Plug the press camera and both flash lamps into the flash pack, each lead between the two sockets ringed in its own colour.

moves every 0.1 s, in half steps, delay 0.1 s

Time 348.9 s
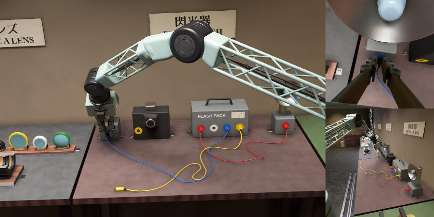C525 R426727680499589546600501500014e520601589

R504500499499502498510
R504500499500502500509
hold
hold
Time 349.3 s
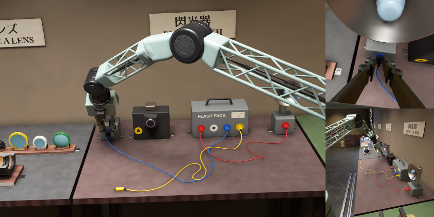C525 R427727680500589545600500499023e520601589

hold
hold
hold
R498496494
R498492486
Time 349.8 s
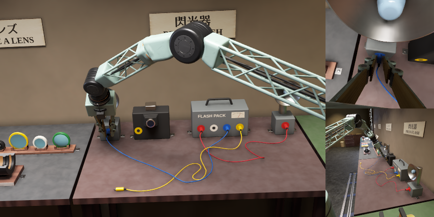C525 R427727679500589545600500499023e519601588

R501478467501496498500
R506470447501492496503
R514466428500480494500
R523472422500470492500
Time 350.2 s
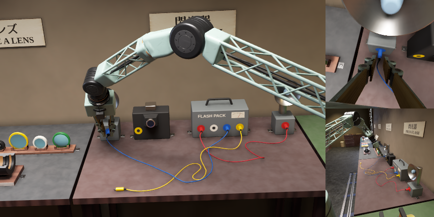C525 R428722669498588547600498507026e521589582

R527480424500464492500
R529484430499462490500
R530490434499462490500
R530490432498462492500
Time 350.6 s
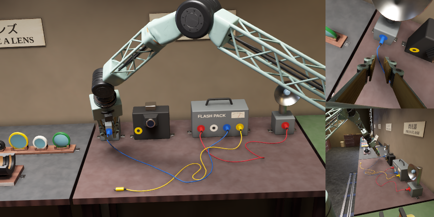C525 R433718655491588547595493531026e527571573

R532492434496462493500
R532494435496464493500
R532496435497464495500
R532496434497462495500
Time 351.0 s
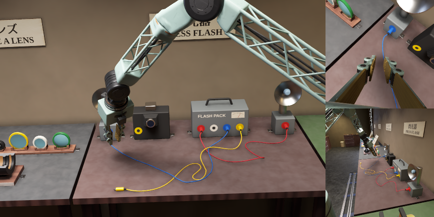C525 R440717641481588544582489556026e533558568

R534498433495460495500
R533500431495462497500
R535500431495462497500
R537502428493462498500
